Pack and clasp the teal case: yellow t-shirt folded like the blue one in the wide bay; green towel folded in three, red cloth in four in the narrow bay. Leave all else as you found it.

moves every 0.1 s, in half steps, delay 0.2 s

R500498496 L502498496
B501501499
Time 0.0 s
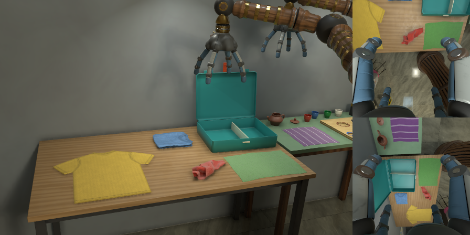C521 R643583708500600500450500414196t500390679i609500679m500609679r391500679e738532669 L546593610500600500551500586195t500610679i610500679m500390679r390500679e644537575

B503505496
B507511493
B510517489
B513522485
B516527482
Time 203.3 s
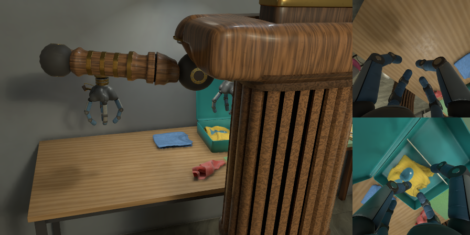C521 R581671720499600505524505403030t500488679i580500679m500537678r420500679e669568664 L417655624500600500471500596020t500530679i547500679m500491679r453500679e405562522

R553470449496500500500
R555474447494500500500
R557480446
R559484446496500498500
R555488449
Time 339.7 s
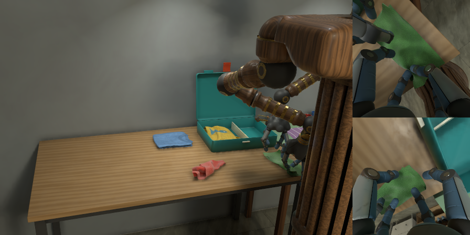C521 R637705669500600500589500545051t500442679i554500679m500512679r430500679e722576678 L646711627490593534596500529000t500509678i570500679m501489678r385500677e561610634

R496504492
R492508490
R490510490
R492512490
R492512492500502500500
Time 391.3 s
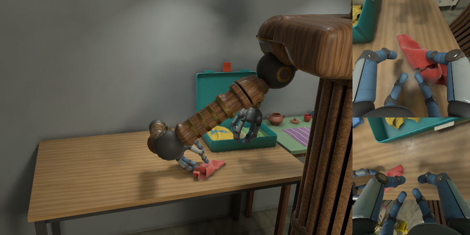C521 R586685646476597493572513431033t500465679i538500679m500517679r467500679e691568680 L530712631570570511560450438073t500565679i564500679m500472679r473500679e496636523

L520498501
L518498502
L518498502
L514498500
L510498500
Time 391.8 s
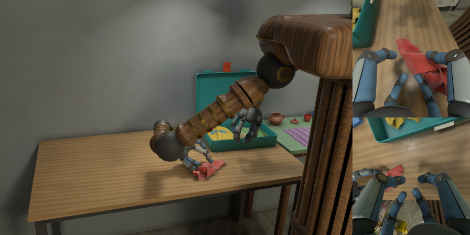C521 R586685646476597493572513431033t500465679i538500679m500517679r467500679e691568680 L536712632570570511560450438073t500565679i564500679m500472679r473500679e497637523

L506498500
hold
hold
Lt500484502i492500502r507500500
Lt500487503i493500503
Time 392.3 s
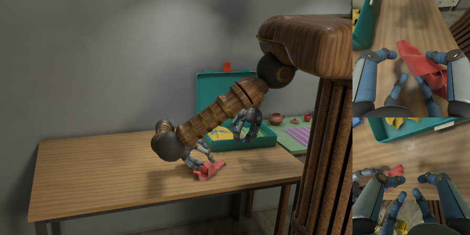C521 R586685646476597493572513431033t500465679i538500679m500517679r467500679e691568680 L537712632570570511560450438073t500565679i564500679m500472679r473500679e497637524

Lt500486502i493500503r507500500
Lt500482499i492500502r507500500
Lt500481498i490500500r506500499
Lt500484497i488500500r505500499
Li488500499
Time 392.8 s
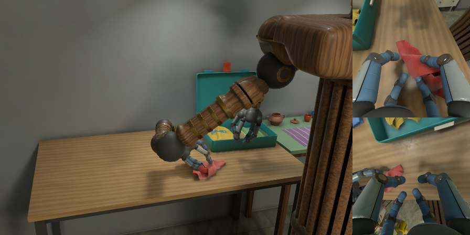C521 R586685646476597493572513431033t500465679i538500679m500517679r467500679e691568680 L537712632570570511560450438046t500538681i553500683m500472679r482500680e497637524

Li488500499
Li488500498
Li488500498
Li488500497
Li492500498
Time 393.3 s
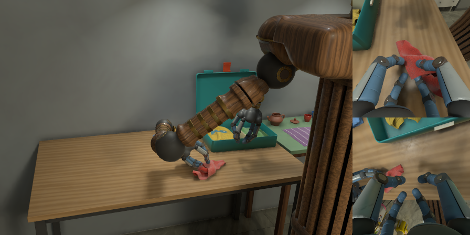C521 R586685646476597493572513431033t500465679i538500679m500517679r467500679e691568680 L537712632570570511560450438038t500530679i535500681m500472679r485500679e497637524

Li493500500r510500497
Li493500500
Li493500500r508500497
Li493500500
Li493500500
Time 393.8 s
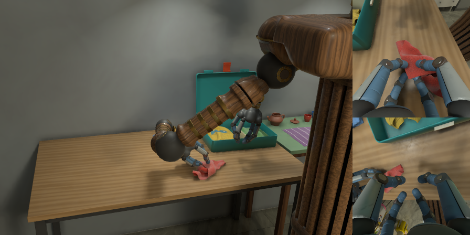C521 R586685646476597493572513431033t500465679i538500679m500517679r467500679e691568680 L537712632570570511560450438038t500530679i523500680m500472679r494500676e497637524

Li492500499
Li490500497
Li489500495
Li488500495
hold
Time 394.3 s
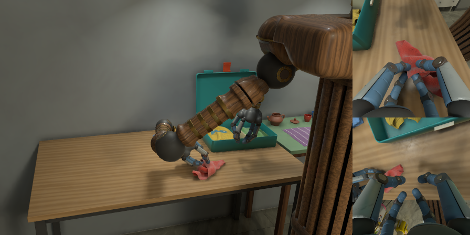C521 R586685646476597493572513431033t500465679i538500679m500517679r467500679e691568680 L537712632570570511560450438038t500530679i513500679m500472679r494500676e497637524

hold
Li491500495
L502494498
L504488498
L504482498502500502500
L502478498502502502500
L502474498500502502500e496496502
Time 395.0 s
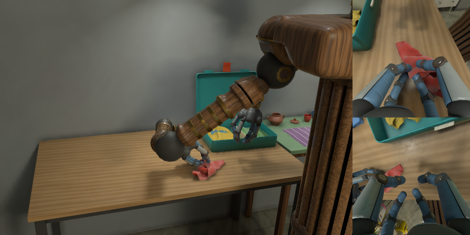C521 R586685646476597493572513431033t500465679i538500679m500517679r467500679e691568680 L537710632570571511560450437038t500530679i511500679m500472679r492500677e496636523

L504468498500502502500
L506464498502502502500
L504460498502502504500
L502456498502502504500
L502452498502502502500
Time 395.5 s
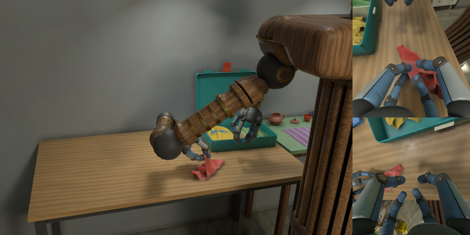C521 R586685646476597493572513431033t500465679i538500679m500517679r467500679e691568680 L537701632568573510560453436038t500530679i511500679m500472679r492500677e494633521

L504452498502502502500
L504452498502504504500
L506452498504506506500
L506452498506508508500
L504452498506510508500
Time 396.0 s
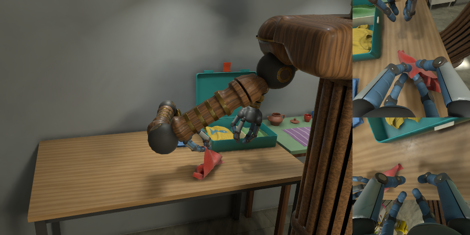C521 R586685646476597493572513431033t500465679i538500679m500517679r467500679e691568680 L538688632565575510560457433038t500530679i511500679m500472679r492500677e490627521

L504452498506510508500e486478512
L504450498506510508500e486476512
L504450498506510508500e486474514
L504452496506512510500e486472516
L506452496506512510500
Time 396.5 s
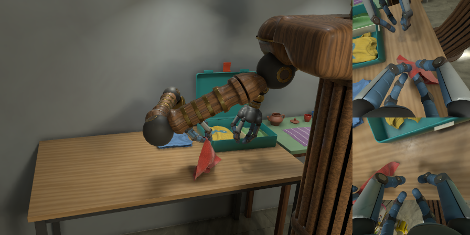C521 R586685646476597493572513431033t500465679i538500679m500517679r467500679e691568680 L538675632559580509557466425038t500530679i511500679m500472679r492500677e485619522

L506452498506510508500
L504452498506510508500
L504452496504510510500
L504452496504510510500
L506452496506510508500
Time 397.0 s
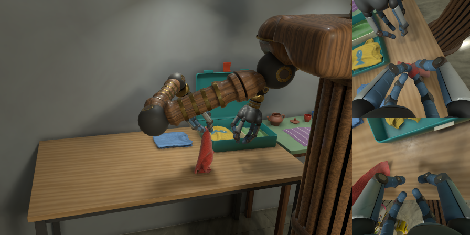C521 R586685646476597493572513431033t500465679i538500679m500517679r467500679e691568680 L538663631552585507552475418038t500530679i511500678m500472679r492500677e481610524

L506452496506510508500
L504452496506510508500
L506452496506512508500
L504452496506510510500
L506452496506510510500
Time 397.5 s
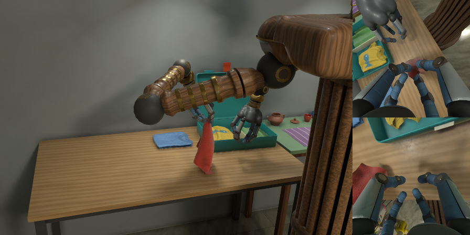C521 R586685646476597493572513431033t500465679i538500679m500517679r467500679e691568680 L539650631545589507545484412038t500530679i511500678m500472679r492500677e478601527

L506452496506510508500
L506452496506510508500
L504452496506510508500
L504454496504510508500
L504458496504510508500
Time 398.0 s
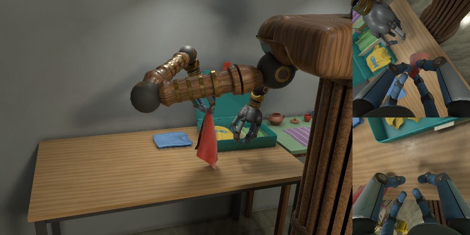C521 R586685646476597493572513431033t500465679i538500679m500517679r467500679e691568680 L539637630537592508538493408038t500530679i511500678m500472679r492500677e475591529

L504464496504508508500
L504468496504506506500
L504472496504506504500
L504476496502506504500
L504482498502504504500
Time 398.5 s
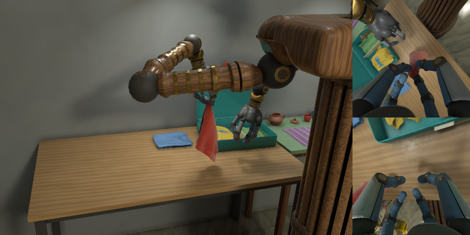C521 R586685646476597493572513431033t500465679i538500679m500517679r467500679e691568680 L539628629532594509531499405038t500530679i511500678m500472679r492500677e474584531

L504488498
hold
L502496498
hold
hold
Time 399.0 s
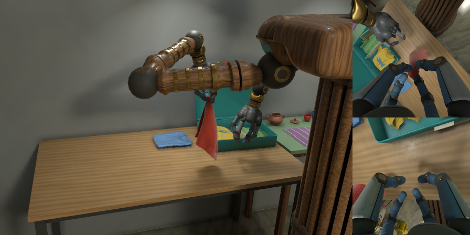C521 R586685646476597493572513431033t500465679i538500679m500517679r467500679e691568680 L539625629530595509529500404038t500530679i511500678m500472679r492500677e473582532

hold
hold
hold
hold
hold
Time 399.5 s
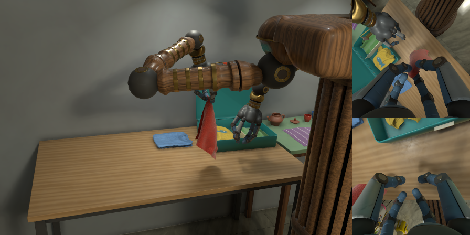C521 R586685646476597493572513431033t500465679i538500679m500517679r467500679e691568680 L539625629530595509529500404038t500530679i511500678m500472679r492500677e473582532

hold
hold
hold
hold
hold
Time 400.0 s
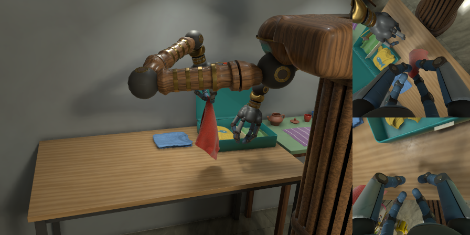C521 R586685646476597493572513431033t500465679i538500679m500517679r467500679e691568680 L539625629530595509529500404038t500530679i511500678m500472679r492500677e473582532

hold
hold
hold
hold
hold
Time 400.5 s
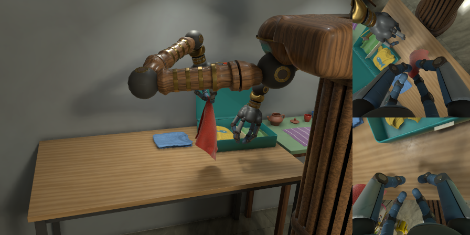C521 R586685646476597493572513431033t500465679i538500679m500517679r467500679e691568680 L539625629530595509529500404038t500530679i511500678m500472679r492500677e473582532

hold
hold
hold
hold
hold
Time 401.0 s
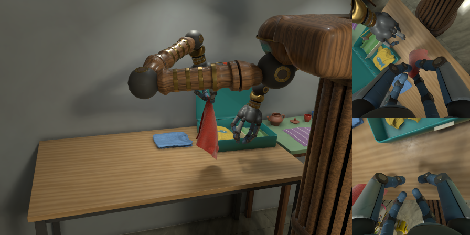C521 R586685646476597493572513431033t500465679i538500679m500517679r467500679e691568680 L539625629530595509529500404038t500530679i511500678m500472679r492500677e473582532

hold
hold
hold
hold
hold
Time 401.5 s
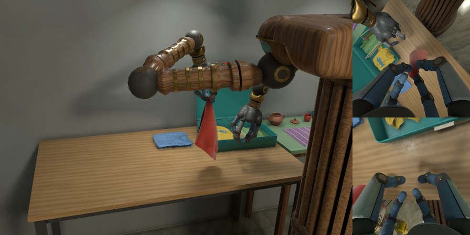C521 R586685646476597493572513431033t500465679i538500679m500517679r467500679e691568680 L539625629530595509529500404038t500530679i511500678m500472679r492500677e473582532

hold
hold
hold
hold
hold
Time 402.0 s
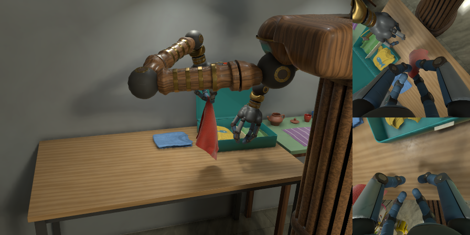C521 R586685646476597493572513431033t500465679i538500679m500517679r467500679e691568680 L539625629530595509529500404038t500530679i511500678m500472679r492500677e473582532

hold
hold
hold
hold
hold
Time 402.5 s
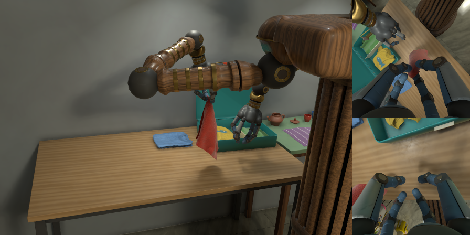C521 R586685646476597493572513431033t500465679i538500679m500517679r467500679e691568680 L539625629530595509529500404038t500530679i511500678m500472679r492500677e473582532

hold
hold
hold
hold
hold
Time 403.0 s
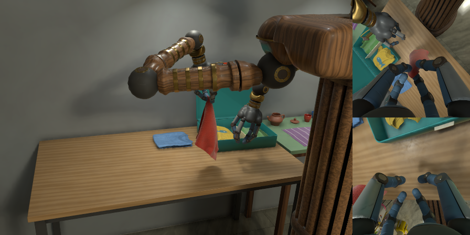C521 R586685646476597493572513431033t500465679i538500679m500517679r467500679e691568680 L539625629530595509529500404038t500530679i511500678m500472679r492500677e473582532

hold
hold
hold
hold
hold
hold
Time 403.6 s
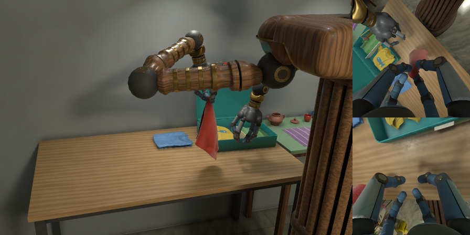C521 R586685646476597493572513431033t500465679i538500679m500517679r467500679e691568680 L539625629530595509529500404038t500530679i511500678m500472679r492500677e473582532

hold
hold
hold
hold
Rt500485500m500507500r495500500
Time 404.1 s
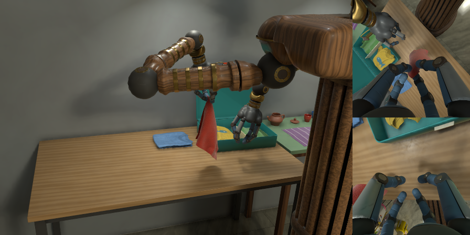C521 R586685646476597493572513431033t500465679i538500679m500517679r467500679e691568680 L539625629530595509529500404038t500530679i511500678m500472679r492500677e473582532

Rt500477504
Rt500474504m500507500r496500500
Rt500474502m500507500
Rt500473500m500507500
Rt500475499m500507500
Rt500483499m500507499
